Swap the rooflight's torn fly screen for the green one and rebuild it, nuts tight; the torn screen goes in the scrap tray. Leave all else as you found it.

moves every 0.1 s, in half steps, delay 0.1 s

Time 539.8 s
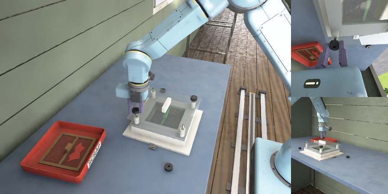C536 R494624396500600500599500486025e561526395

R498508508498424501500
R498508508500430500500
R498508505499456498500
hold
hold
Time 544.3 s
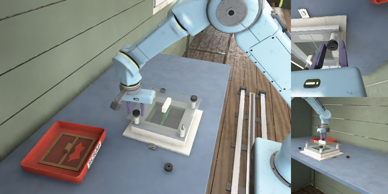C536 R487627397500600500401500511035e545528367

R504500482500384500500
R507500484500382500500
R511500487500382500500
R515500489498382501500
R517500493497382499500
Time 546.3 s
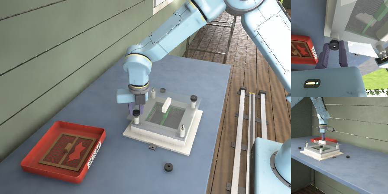C536 R494627398500600500599500514025e561528397

R499500494500544500500
R499500489500590500500e492490477
R498500488500608500500
R493500488500612500500
R491500489500614500500
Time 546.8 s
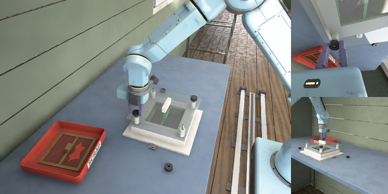C536 R494627396500600500588500452025e559527393

R489500493502612499500
R487500494502614499500
R486500496502616499500
R486500499500616500500
R485500502500618500500
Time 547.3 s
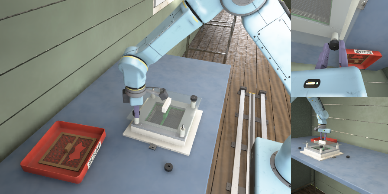C536 R491627394500600500500500400025e554525383

R487500505502618499500
R488500507502618499500
R490500510502618499500
R493500511501620497500
R496500514501618497500
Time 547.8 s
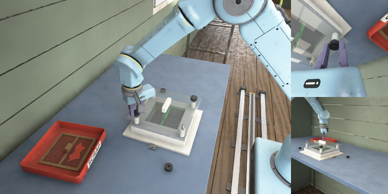C536 R488627395500600500410500456025e549526373

R499500514501618497500
R501500513501618497500
R504500511501616497500
R506500510501618497500e486508471
R509500508501618497500
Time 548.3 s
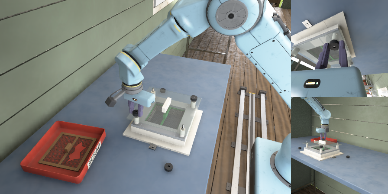C536 R488627399499600500420499561025e544528364

R511500507499618498500
R512500505499616498510
R509500504499586498500
R506500506499540498500
R498500505500478500500
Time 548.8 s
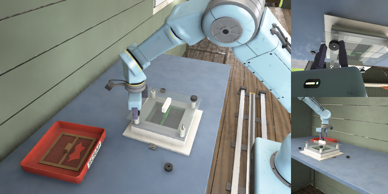C536 R491627401500600500502500600035e541530355

R489500501500422500500
R485500497500390500500
R485500495500382500500
R487500489500384500500
R489500485498382501500
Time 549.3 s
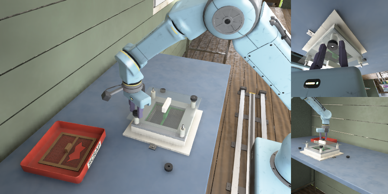C536 R488627400500600500429500570035e543529362

R494500485498382501500
R497500483500382500500
R501500481500382500500
R505500484500382500500
R508500486500384500500
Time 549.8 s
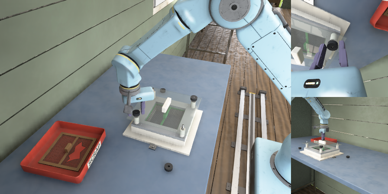C536 R487627395500600500405500467035e547527370

R511500487498382501500
R513498490498382501500
R515500494500382500500
R516500496500382500500
R518500499498382501500e526498542
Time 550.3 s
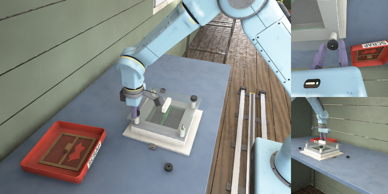C536 R490627393500600500488500401035e552525379

R518500504498384501500e526500545
R516500507500386500500
R512500509500388500500
R511500515498388501500
R509500516498390501500
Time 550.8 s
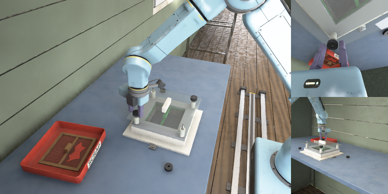C536 R494627394500600500582500442035e558525389

R504500516498390501500
R501500513500406500465
R495502507500448500500
R493500499500484500500
hold
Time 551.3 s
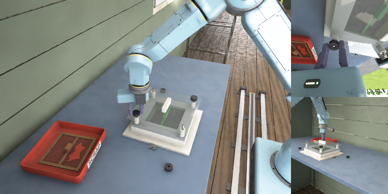C536 R494627398500600500599500514026e561528398

R499500498
hold
hold
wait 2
R499500494500546500500
R499500489500590500500
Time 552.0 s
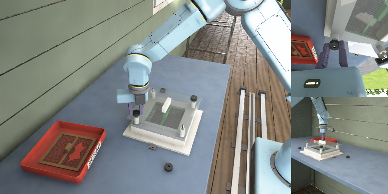C536 R494627398500600500599500514025e561529398

R498500488500608500500
R493500488500612500500
R491500489500612500500
R488500491502612499500
R487500494502616499500
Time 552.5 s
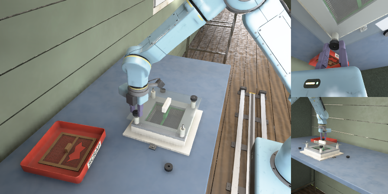C536 R493627395500600500569500428025e557526389

R486500496500616500500
R486500499500616500500e480502470
R485500502500618500500e481504471
R485500506500618500500
R486500508502618499500
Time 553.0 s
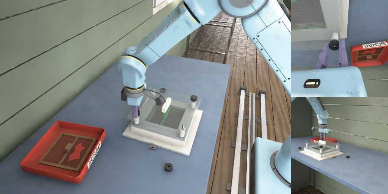C536 R490627394500600500467500405025e552525379

R490500510501618497500
R491500512499618498500
R495502515502620499500
R499502514502620499500
R501502513501620497500
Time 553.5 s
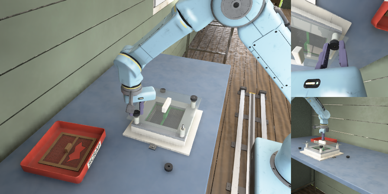C536 R488627396500600500401500487025e547527370

R505502513501616497500
R507502512501616497500
R509502508501618497500
R511502507499620498500
R512502505499618498510
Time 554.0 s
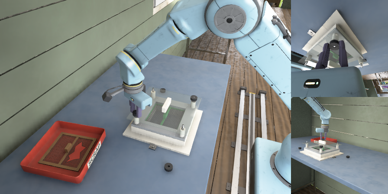C536 R489627400500600500445500584025e543529360

R509502504499586498500
R506502506499538498500
R498500505500478500500
R490500503500422500500
R485500497500390500500e516490544
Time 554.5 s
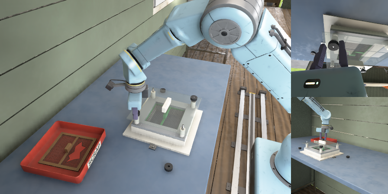C536 R491627401500600500495500600035e541531355

R484498493500380500500
R487498489498382501500
R489500485498382501500
R492500486501382502500
R496498484501382502500
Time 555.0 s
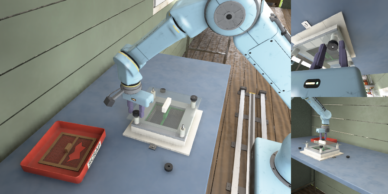C536 R487627399500600500410500543035e544528366

R502500483500384500500
R505500484500382500500
R507500484500382500500
R511500487500382500500
R515500489500382500500
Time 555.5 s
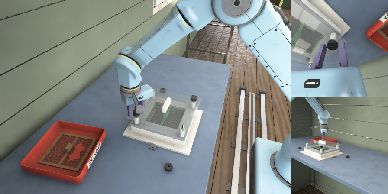C536 R487627394500600500422500438035e549526374

R517500493499384498500
R517500497500384500500
R516500500498384501500
R516500505498384501500
R516502507500386500500
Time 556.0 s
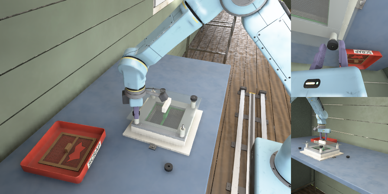C536 R492627393500600500521500402035e555525383

R515500510500388500500
R510500513498388501500e522510547
R506500515498390501500e518514547
R504500516500390500500e517514541
R502500512500406500465
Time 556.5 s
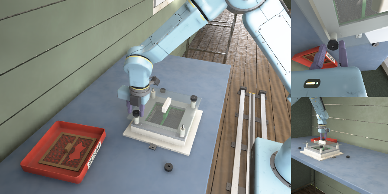C536 R495627396500600500595500470035e560527394

R495500507500446500500
R492500502
hold
hold
hold
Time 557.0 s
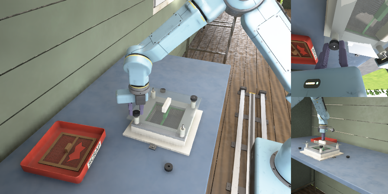C536 R494627398500600500599500514025e561529399

hold
R499500494500546500500
R499500489500590500500
R496500489500608500500
R493500488500612500500
